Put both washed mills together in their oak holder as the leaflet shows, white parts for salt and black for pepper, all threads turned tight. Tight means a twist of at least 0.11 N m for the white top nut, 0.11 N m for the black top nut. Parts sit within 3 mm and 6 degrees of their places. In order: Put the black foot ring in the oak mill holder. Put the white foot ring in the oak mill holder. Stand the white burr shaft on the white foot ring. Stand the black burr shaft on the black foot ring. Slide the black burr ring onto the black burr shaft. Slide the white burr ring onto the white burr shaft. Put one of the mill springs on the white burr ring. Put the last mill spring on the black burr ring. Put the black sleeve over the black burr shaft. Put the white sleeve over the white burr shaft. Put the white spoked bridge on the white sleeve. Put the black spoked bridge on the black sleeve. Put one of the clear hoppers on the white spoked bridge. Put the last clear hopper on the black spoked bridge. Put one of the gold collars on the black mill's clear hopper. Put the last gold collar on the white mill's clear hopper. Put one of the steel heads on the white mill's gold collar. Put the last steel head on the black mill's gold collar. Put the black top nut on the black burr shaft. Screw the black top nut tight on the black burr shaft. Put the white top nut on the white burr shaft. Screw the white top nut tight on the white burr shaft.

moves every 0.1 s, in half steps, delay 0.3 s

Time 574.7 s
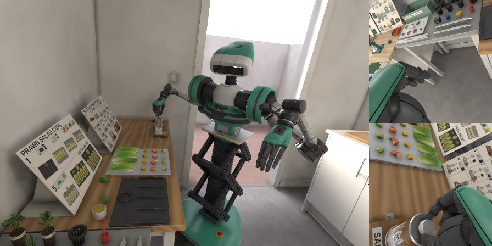C519 R462608600500600500450500413010t512529624i517564626m506544572r490541563l479540558e548590628 L581581408500600501568499573096t515512623i521394624m504394625r487393622l472396602e656585455

Rt498497499i502503499
Rt492499500i507501500
Rt486504500i512496500
Rt486507500i513493500
Rt491508500i508493500
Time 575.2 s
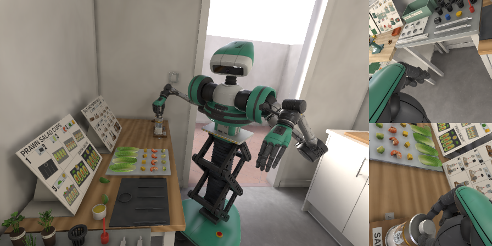C519 R462608600500600500450500413017t512525624i518568625m506544572r490541563l479540558e548590628 L581581408500600501568499573096t515512623i521394624m504394625r487393622l472396602e656585455

Rt499509499i501492499
Rt506510499i496491498
Rt508509499i495491498
Rt508504500i496495499
Ri496495499
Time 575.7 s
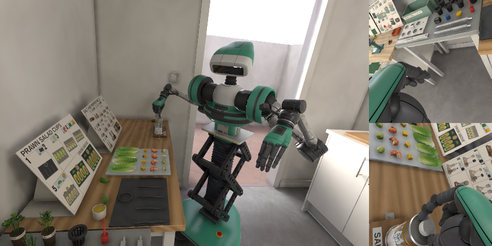C519 R462608600500600500450500413001t500535624i529558625m506544572r490541563l479540558e548590628 L581581408500600501568499573096t515512623i521394624m504394625r487393622l472396602e656585455

Rt508503499i495496498
Rt509504499i494496498
Rt510504498i494496497
Rt510505498i494495497
Rt510506498i495494498
